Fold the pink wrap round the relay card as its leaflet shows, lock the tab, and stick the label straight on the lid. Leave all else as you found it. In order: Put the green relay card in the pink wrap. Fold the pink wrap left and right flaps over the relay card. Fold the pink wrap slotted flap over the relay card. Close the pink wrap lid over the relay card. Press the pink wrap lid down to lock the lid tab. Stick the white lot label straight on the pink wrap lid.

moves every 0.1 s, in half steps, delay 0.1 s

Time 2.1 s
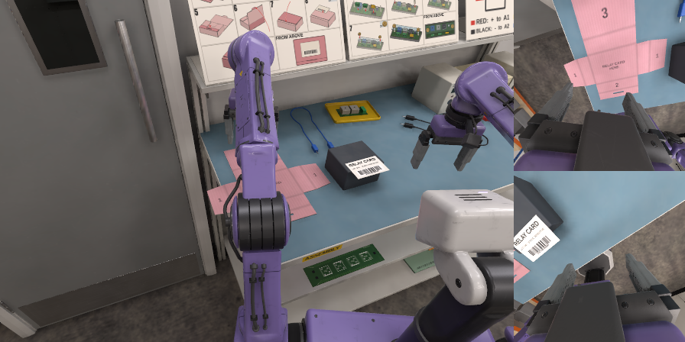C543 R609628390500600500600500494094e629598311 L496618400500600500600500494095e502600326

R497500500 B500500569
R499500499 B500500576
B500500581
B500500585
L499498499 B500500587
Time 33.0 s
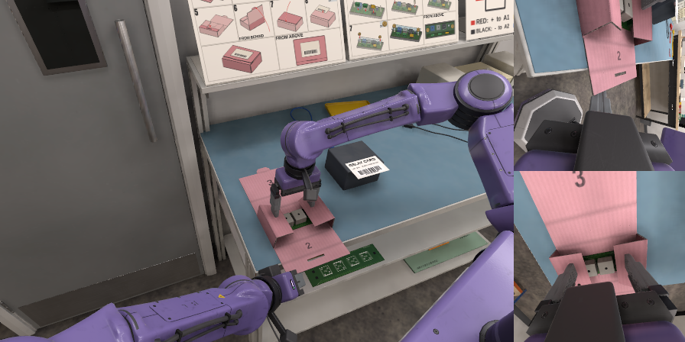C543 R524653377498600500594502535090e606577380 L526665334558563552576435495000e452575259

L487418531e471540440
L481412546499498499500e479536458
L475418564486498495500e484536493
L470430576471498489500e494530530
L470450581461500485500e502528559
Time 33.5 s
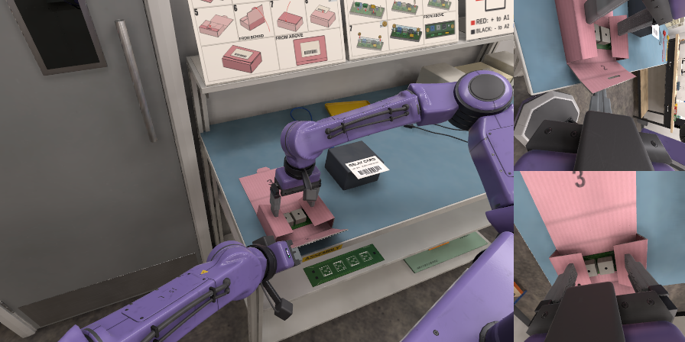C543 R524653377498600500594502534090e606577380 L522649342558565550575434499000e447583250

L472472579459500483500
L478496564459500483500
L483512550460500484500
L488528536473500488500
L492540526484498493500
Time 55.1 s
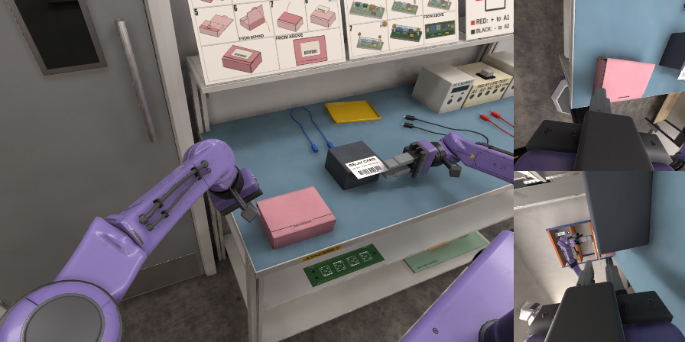C543 R588642402405510469510599503024e678619346 L500640363537590522586458528000e457575271

hold
hold
R501500499500500500476
hold
hold
R499500499
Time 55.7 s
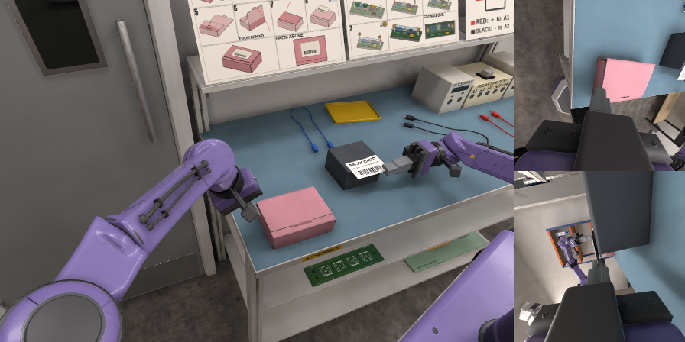C543 R588642402405510469510599503000e678619346 L500640363537590522586458528000e457575271

R499498499503500491500
R499496499506498479500
R499490499513498466500
R499484499514500459500
R499476499515500461500
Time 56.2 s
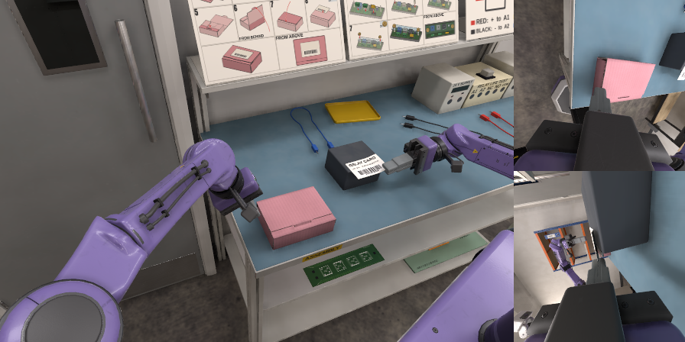C543 R588641402408524470523597508000e678619345 L500640363537590522586458528000e457575271

R499466499512500467500
R500446500509498479500
R501422499
R500422500
R499448499500500500500
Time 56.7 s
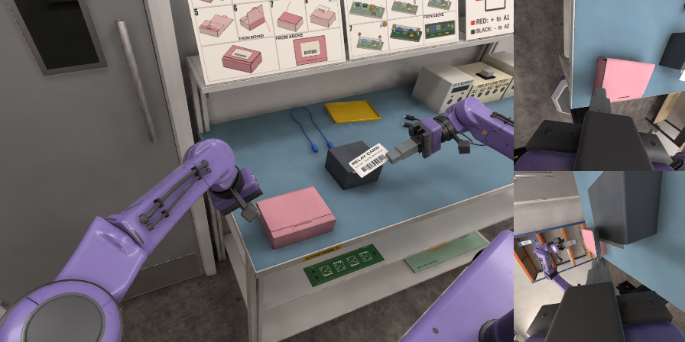C543 R588630401414544472541590515000e679616345 L500640363537590522586458528000e457575271

hold
hold
hold
hold
hold
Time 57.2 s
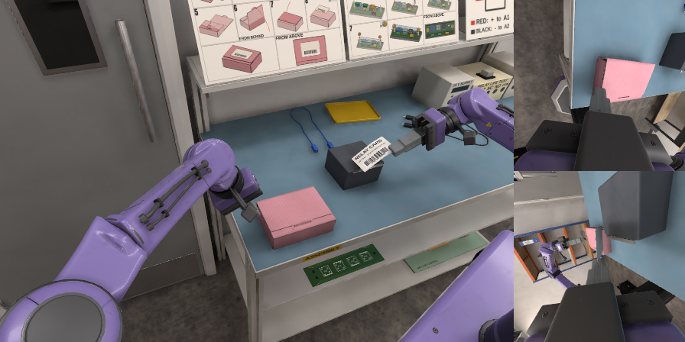C543 R587626401414544472541590515000e678616346 L500640363537590522586458528000e457575271

R464498480497500500500
R430498461496502502500
R399498443496502502500
R397500441496504502500
R397500441494502503500
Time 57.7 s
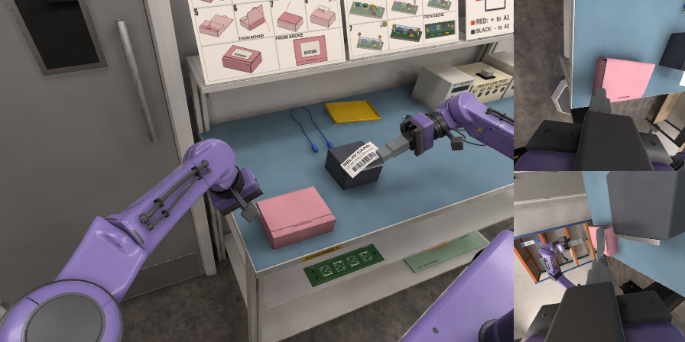C543 R576626395414543472541590513000e678615347 L500640363537590522586458528000e457575271

R397502441494502503500
R398504442494502503500
R397510441494504503500
R398514442494504503500
R398520442494504503500
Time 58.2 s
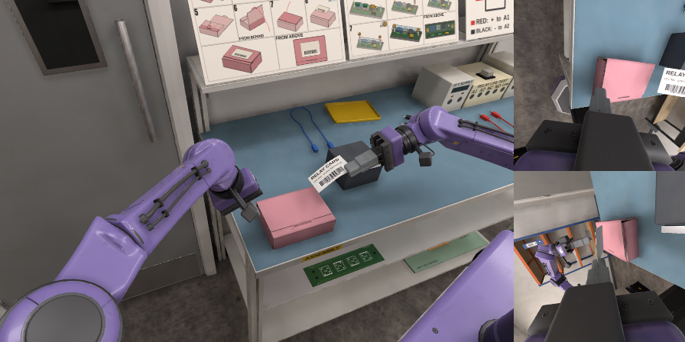C543 R553627382413540472540591508000e674612354 L500640363537590522586458528000e457575271

R402528443494502503500
R409536447494502503500
R438528463
R468516481
hold
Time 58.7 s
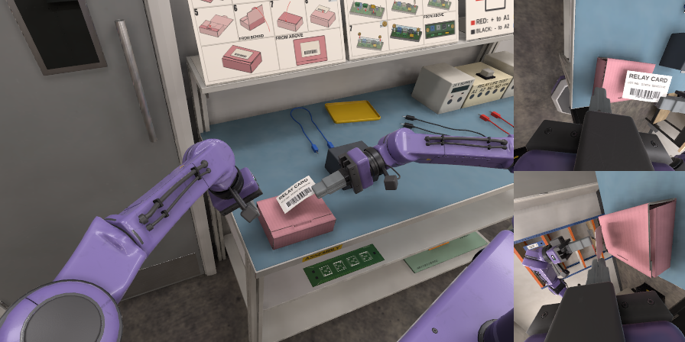C543 R534633371412538471538592504000e664606366 L500640363537590522586458528000e457575271

hold
hold
hold
hold
hold
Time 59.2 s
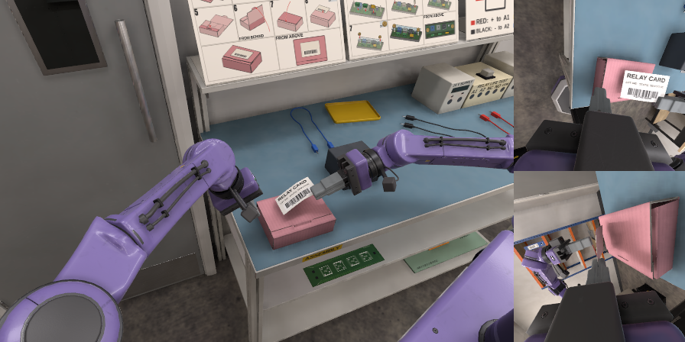C543 R534633371412538472538592504000e664606367 L500640363537590522586458528000e457575271

R500500503 L500500500
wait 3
L499500499
hold
R501512496
R503532494500498500500
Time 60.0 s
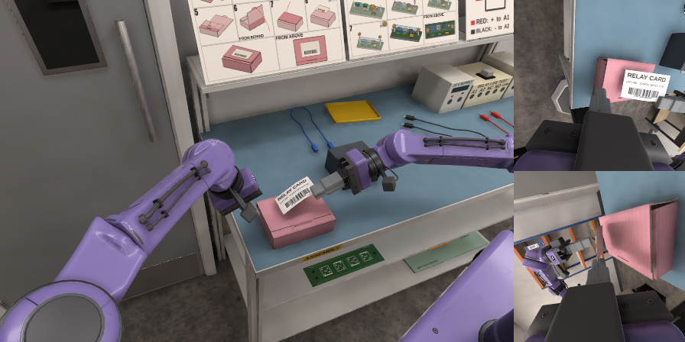C543 R534633371412538472538592504000e664606367 L500640363537590522586458528000e457575271

R504548493
R504550496497498500500
R501546499
R500544500496500502500
R500534500
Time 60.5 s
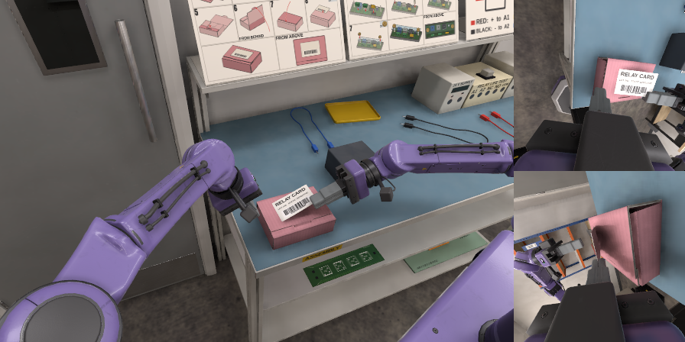C543 R534642370412537470538592504000e663607367 L500640363537590522586458528000e457575271

R500520500
hold
hold
hold
R500498500500502500512 L530510518494500506500
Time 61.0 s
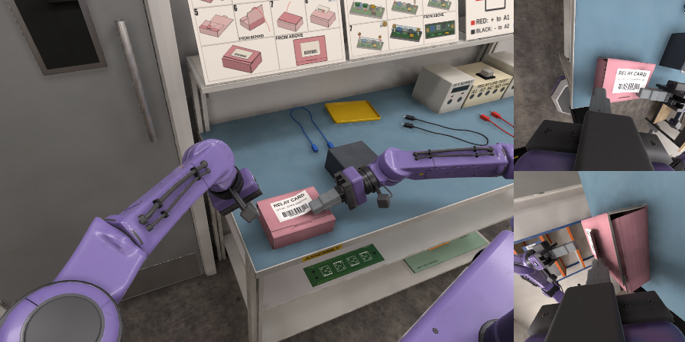C543 R534646370412536470537593503000e662608368 L500640363537590522586458528000e457575271

R500494500 L560520535486500512500
L585528550479500516500e579492600
L585532550479500519500
L563532535481500526500
L533532517484500534500
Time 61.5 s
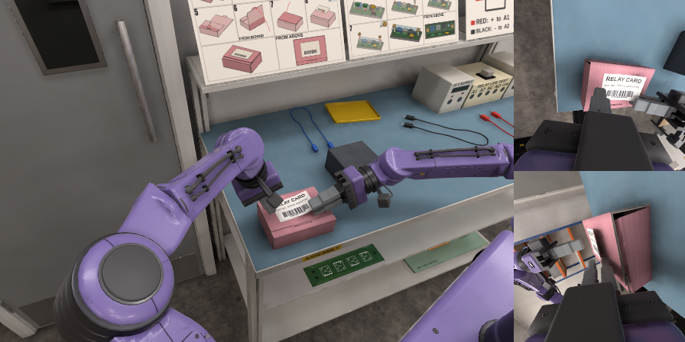C543 R534645370411536471537593502011e663608368 L512645370529595512589468532000e468574286

L511524505486500541500
R506498500 L504516501487500540500
R530490509 L503508500492500529500
R557480518
R574464526
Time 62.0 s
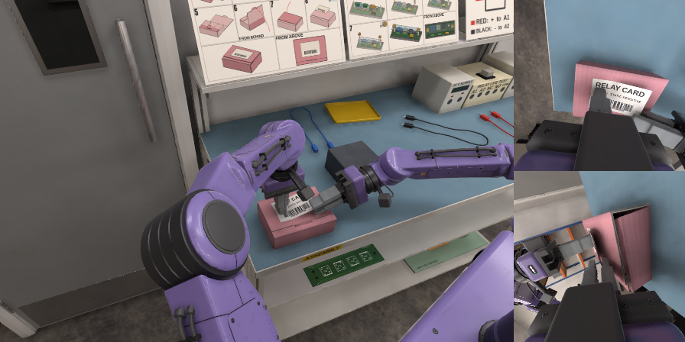C543 R536645371412536471537593502012e664608367 L516649372503600501594497534000e486570296

R574452523 L500502500500500500500
R571444524 L506488503499500501500
R571442524 L519472507
R571442524 L549470518499500501500e536502517
R569446524500498500500 L577484526e552514530
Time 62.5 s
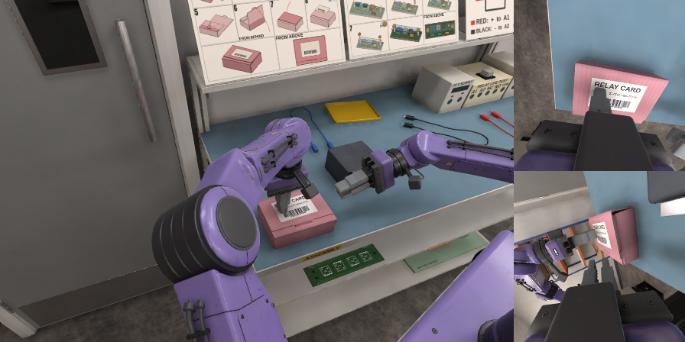C543 R552635376411536471537593502012e675613353 L517647373500600500594500534000e488569297

R549462516 L569514524e545524531
L539536515
L510534504
L497512500
L493476496504500490500
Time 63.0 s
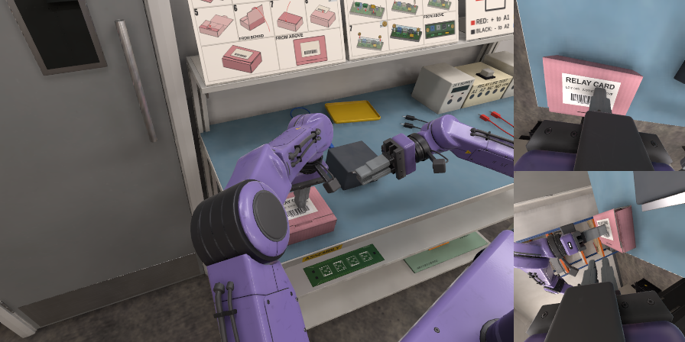C543 R561628379412536470537593502012e678615347 L528649377500600500594500534000e496573302

L486446495507500481500
L473424491509500476500
L459422483509500473500e426478450
Re500492500 L448428479509500473500e421486447
L449434482509500473500e425494448
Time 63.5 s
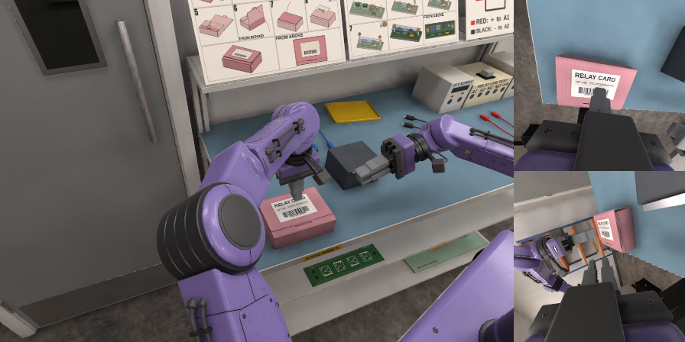C543 R561628379412536470537593502012e678615347 L524639375512599505593487534000e487568296

L464454488e451496465
L483478495503500491500
hold
hold
L500500500
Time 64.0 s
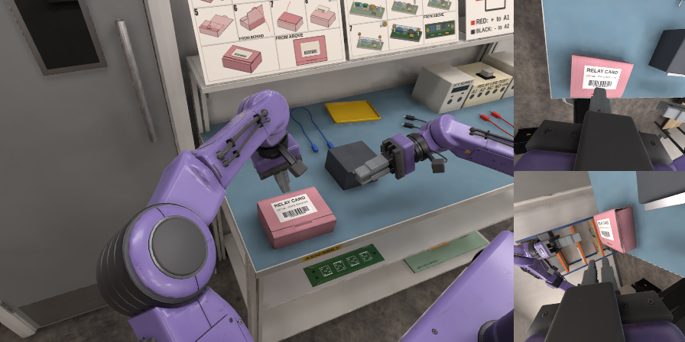C543 R561628379412536470537593503012e678614347 L517630373524597509591474533000e477568289

R501496499500500500540 L494496494500500500540
R516480501500500500540 L478482474500500500540
R534460502500500500540 L462466450500500500540
R547446503500500500540 L449454432500500500540
R548446502500500500540 L449452429500500500540
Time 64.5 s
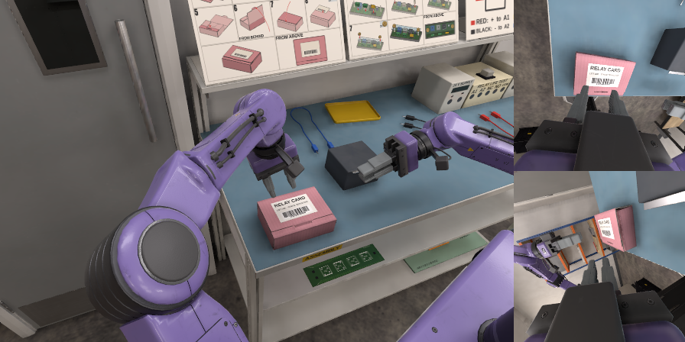C543 R563625380412536470537593502026e679615345 L515627369524597509591474533041e474566285

R533462501500500500528 L463466449
R517482502
hold
hold
L500500500
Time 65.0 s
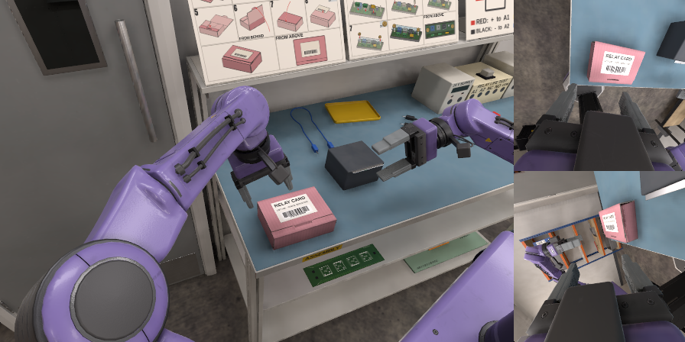C543 R570618380412536471537593502080e680616342 L508621360524597510591474533081e469562274

hold
hold
hold
R500500500
hold
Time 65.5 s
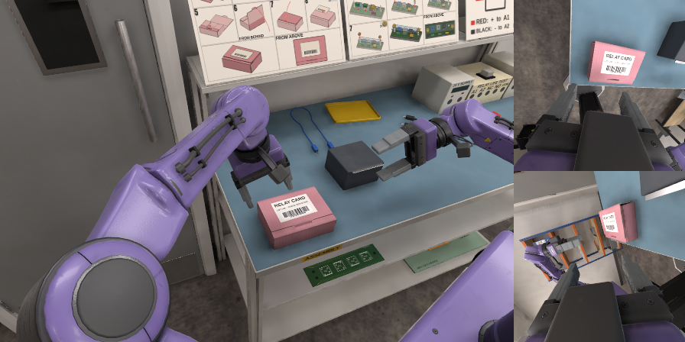C543 R570618380412536470537593502080e680616342 L508621360524597509591474533081e469562275

hold
hold
hold
hold
hold
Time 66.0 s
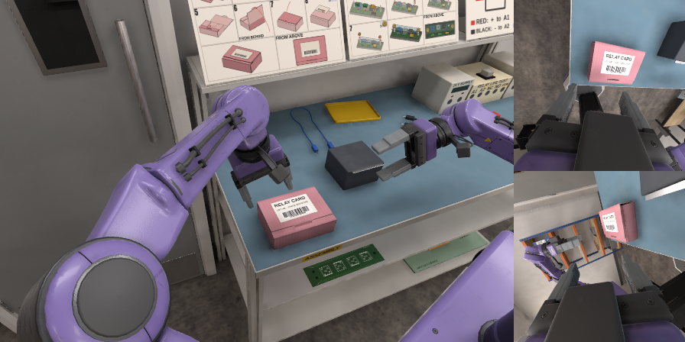C543 R570618380412536470537593502080e680616342 L508621360524597509591474533081e469562275

hold
hold
